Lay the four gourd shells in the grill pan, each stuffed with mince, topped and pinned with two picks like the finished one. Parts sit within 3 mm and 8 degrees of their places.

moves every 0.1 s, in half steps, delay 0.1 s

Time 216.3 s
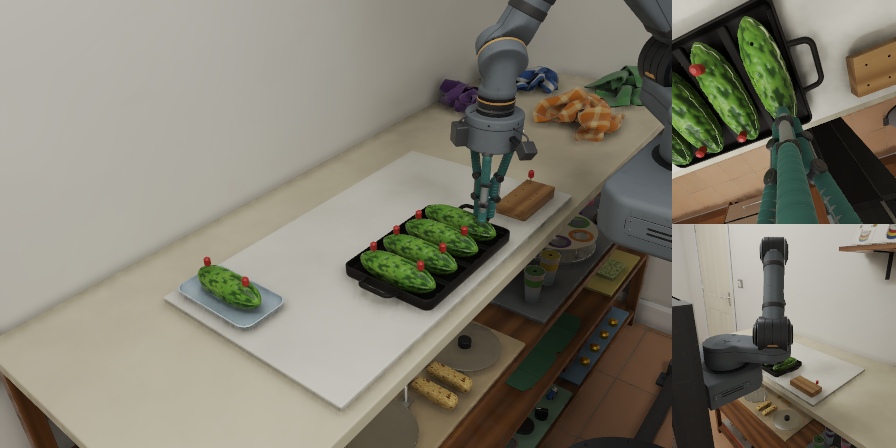C531 R565645503496600500536501593011e603525508

hold
hold
hold
R500496500
R500492500
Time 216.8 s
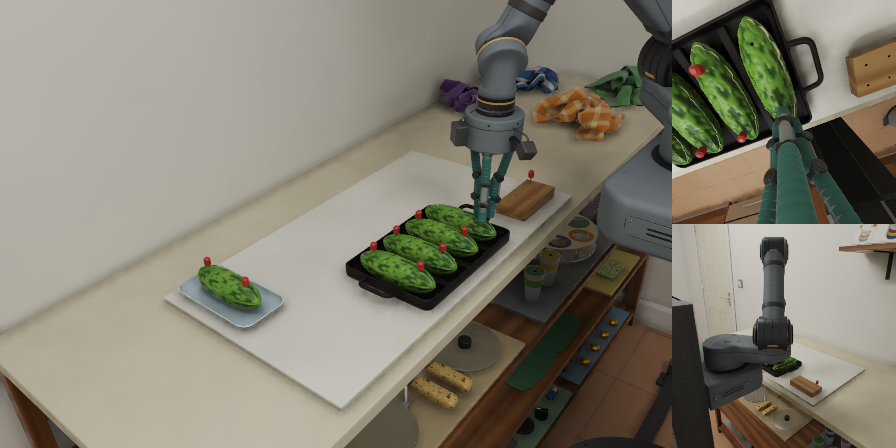C531 R565645503496600500536502593010e603525508

hold
hold
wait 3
R500502500
R500506500
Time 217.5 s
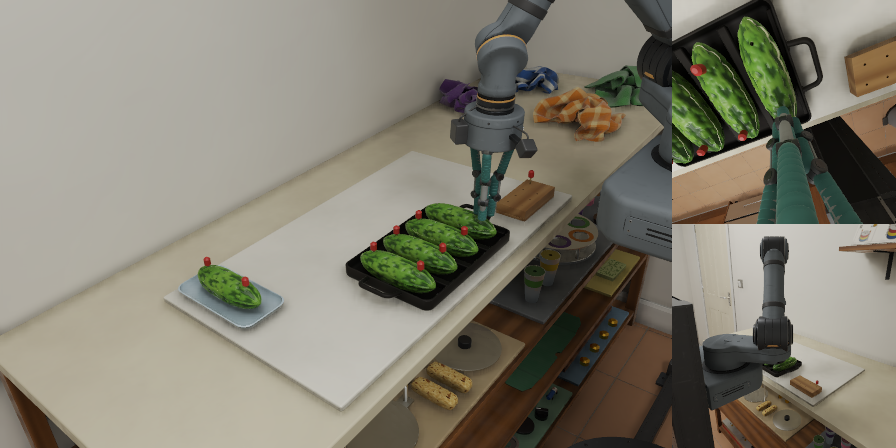C531 R565644503496600500536502593010e604524508

hold
hold
R500500500
hold
R500500500500500500510
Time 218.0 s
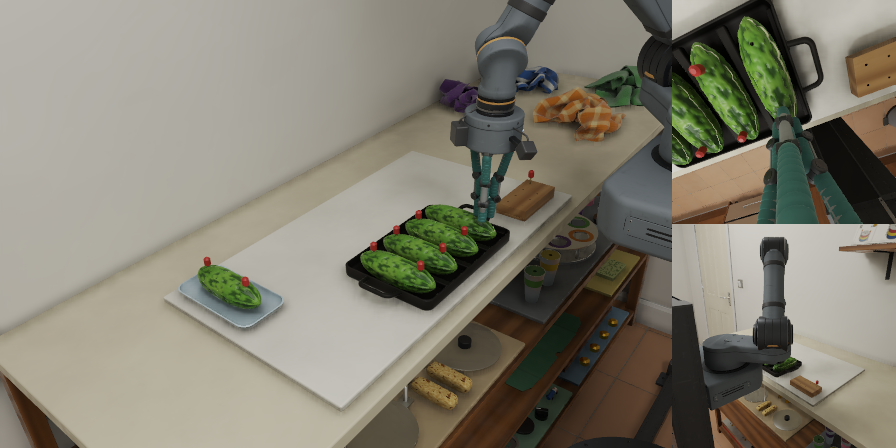C531 R565645503496600500536502593010e603525508

hold
hold
hold
R500498500
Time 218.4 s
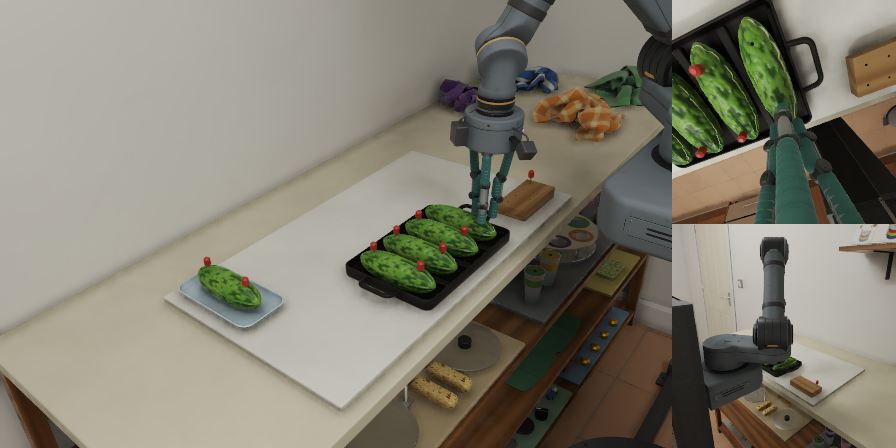C531 R565645503496600500536502593021e603525508

R500482500
R501466504
R512456518
R525458536
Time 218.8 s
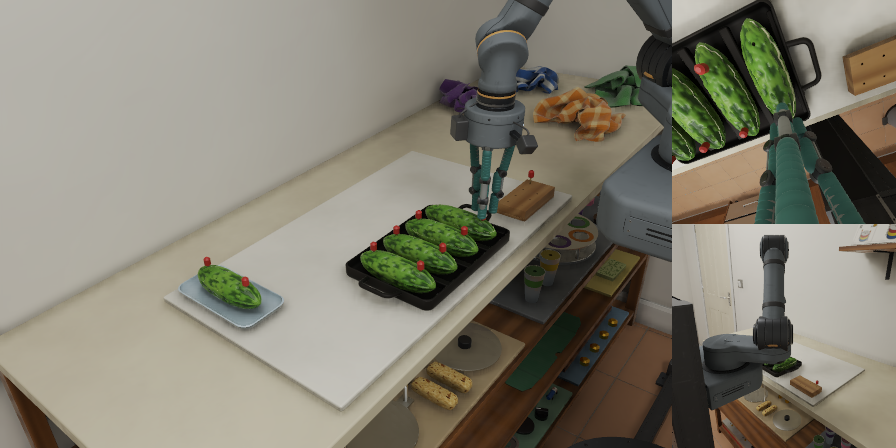C531 R565643503496600500536502593021e606523508

R544472559500500498500
R557488574
R561498582502500498500
R563500581501500496500
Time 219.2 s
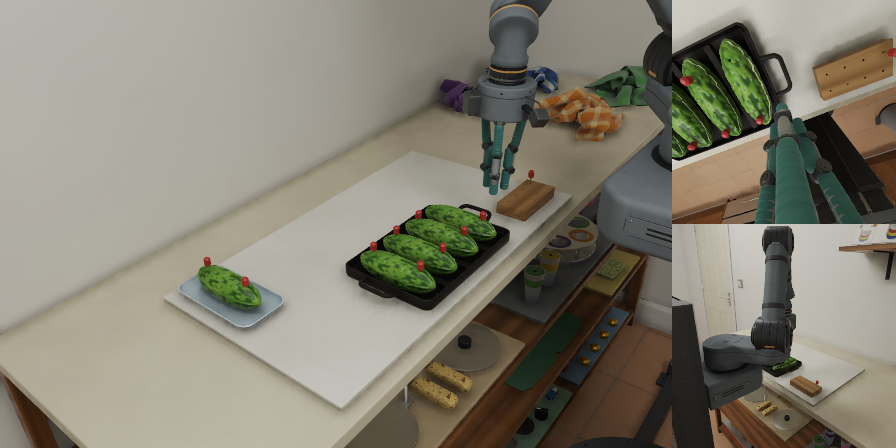C531 R573635515497600499536502593021e616518514

R561500582
R561502582
R561504584502502498500
R561508580
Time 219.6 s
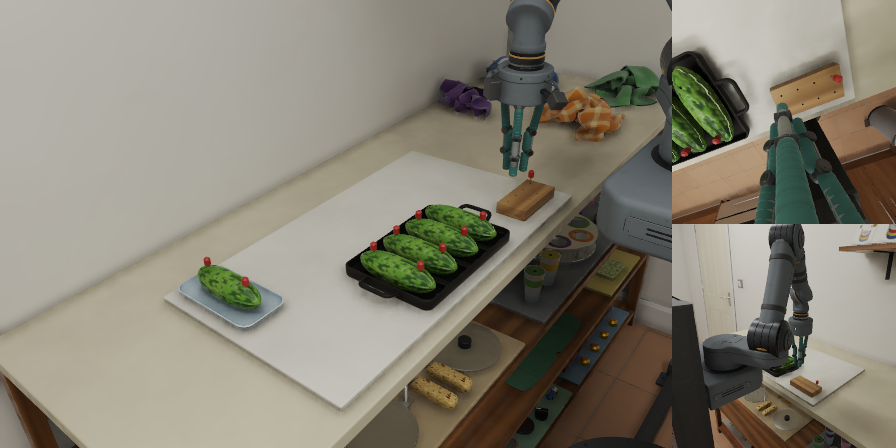C531 R584635530498600499536501593021e625517521

R552516569502500498500
R541522555
R525524536502500498500
R512522518
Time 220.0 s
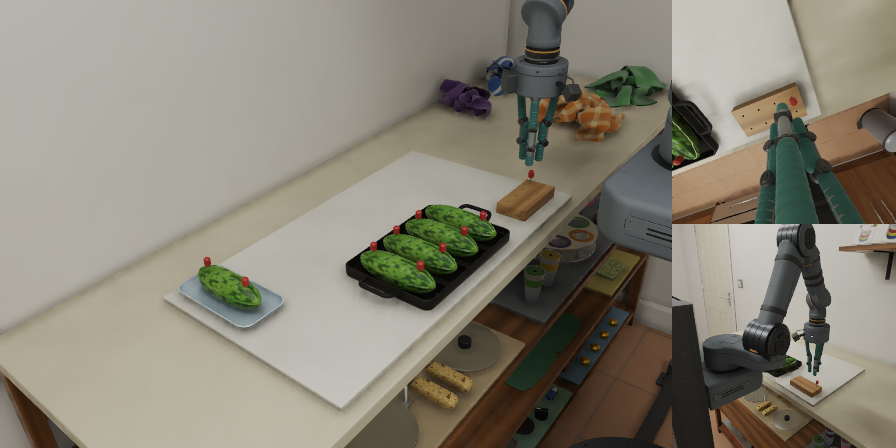C531 R597638548499600499537501593021e630519528

R503514506502500498500
hold
hold
hold
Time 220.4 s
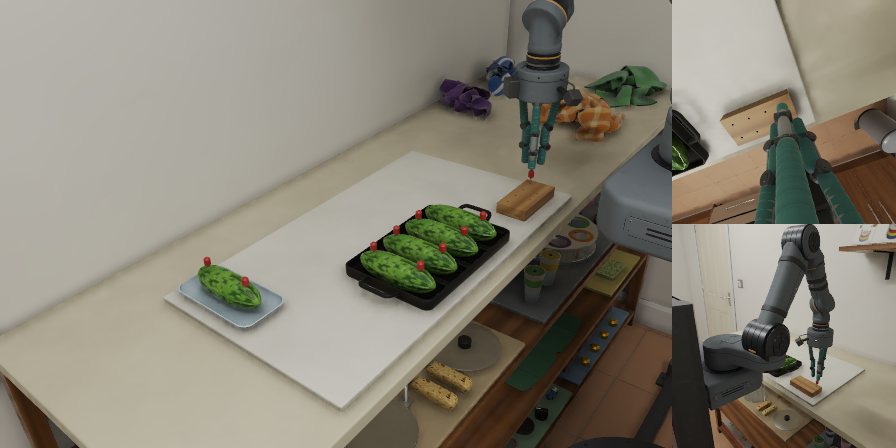C531 R599642550500600500536500593021e628520531

R500504502
R500512502
R500518502
R500520500
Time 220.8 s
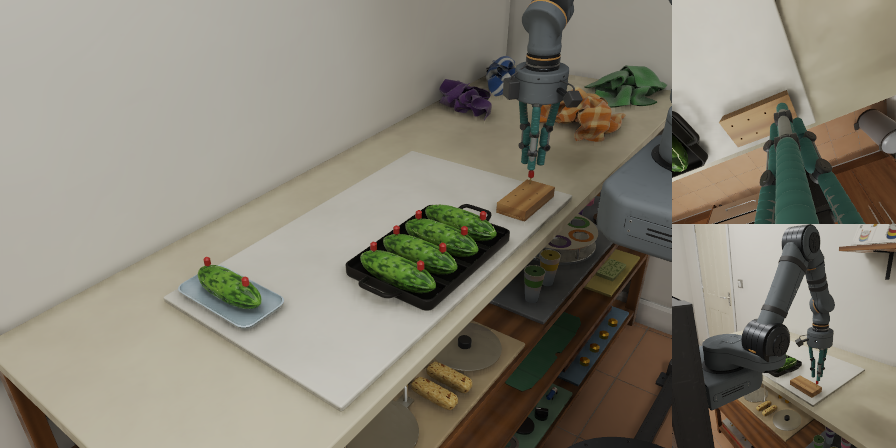C531 R599643550500600500536500593021e627521531

R500520500
R500520500e495514505
R500516500
R500510500
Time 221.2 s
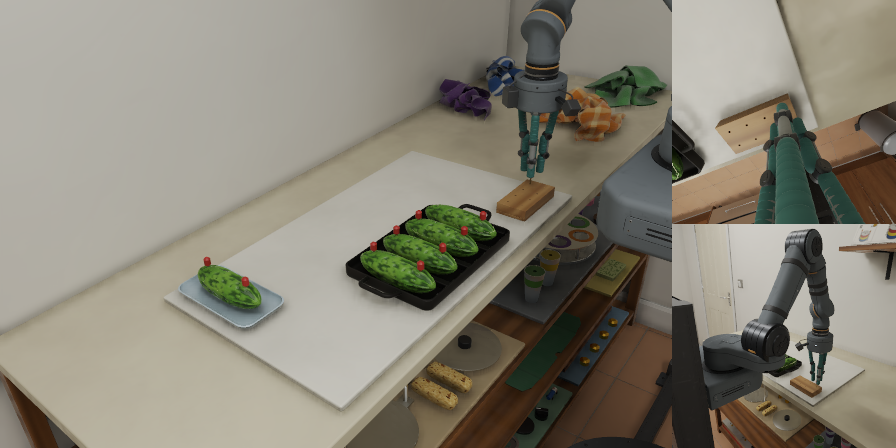C531 R599647550500600500537500593021e625524533

hold
hold
hold
R502500500500500500487
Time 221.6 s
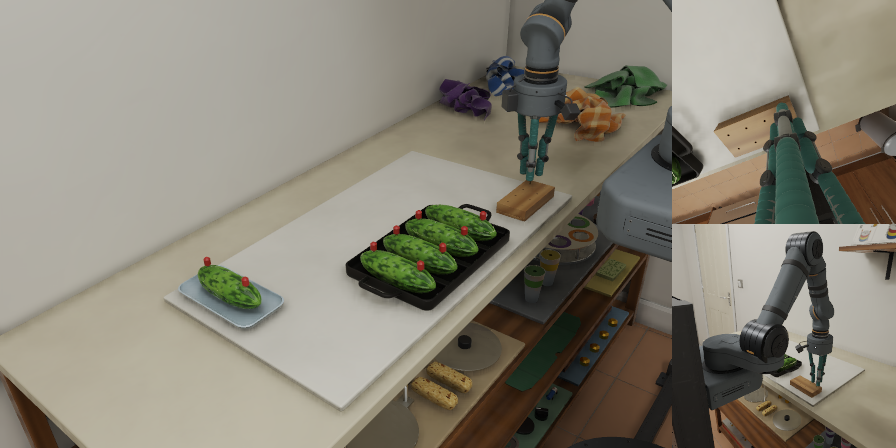C531 R599648550500600500536500593021e625524533

R500500500
hold
hold
hold
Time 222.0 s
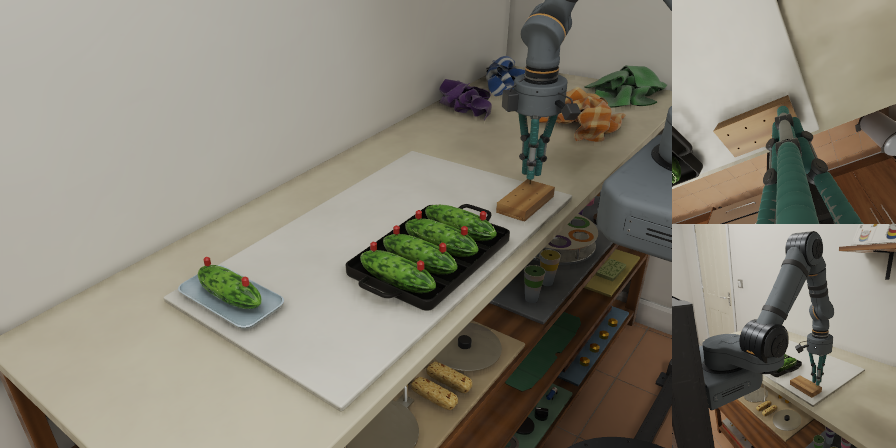C531 R599648550500600500536500593011e625524533

hold
R500498500500500500496
R500488500500500500504
R500478500
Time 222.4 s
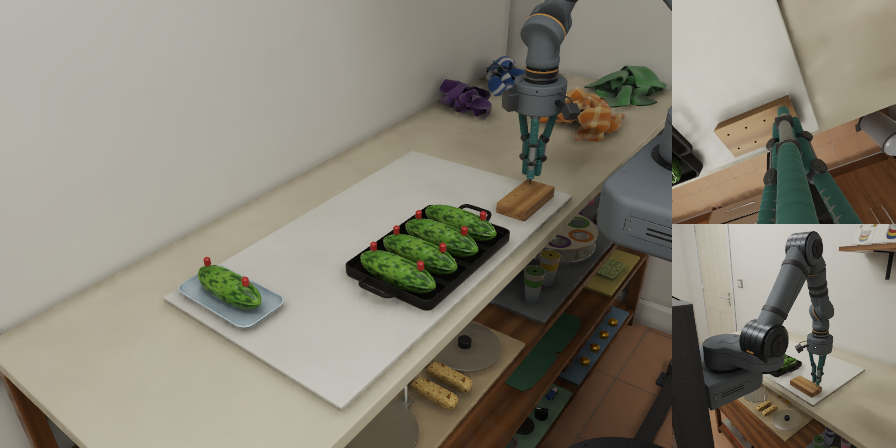C531 R599648550500600500536500593011e625524533

R500466500
R498458498
R477458488
R454464474
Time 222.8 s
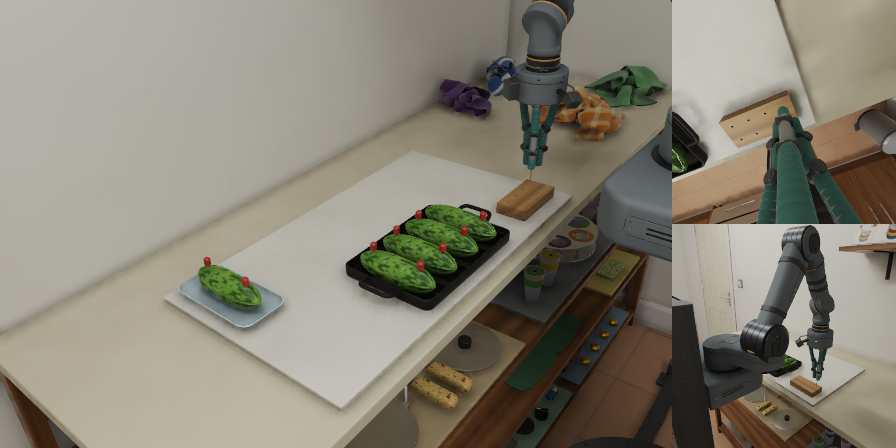C531 R599641550500600500536500593011e629521530

R429472461
R413480454
R408486449
R410488448
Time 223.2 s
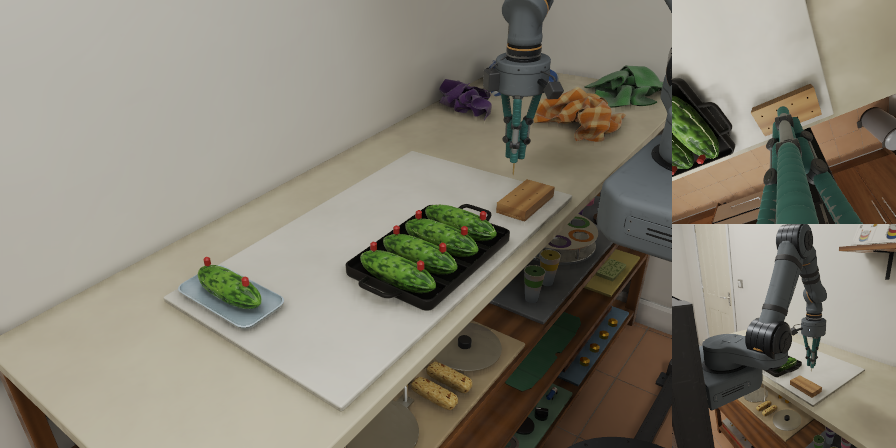C531 R588635544500600500536500593011e623519526

R410488448500500502500
R408488449
R408492449
R411494450
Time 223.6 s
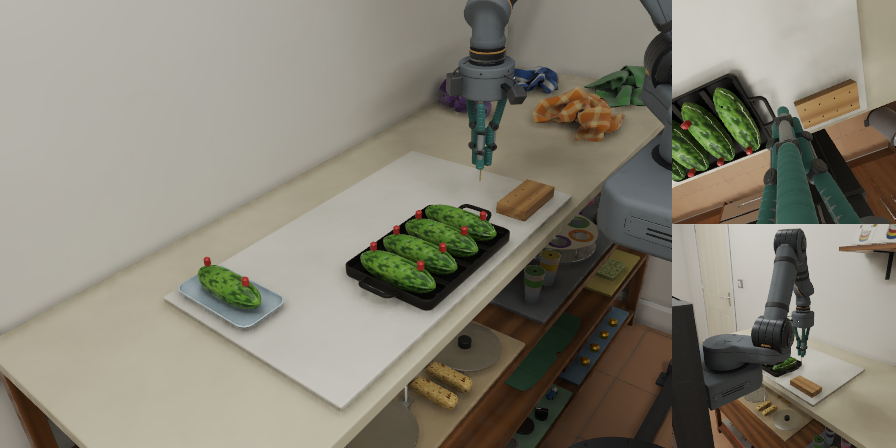C531 R568632532501600500536500593011e610521521

R422502456
R436508464
R457514476
R477516486
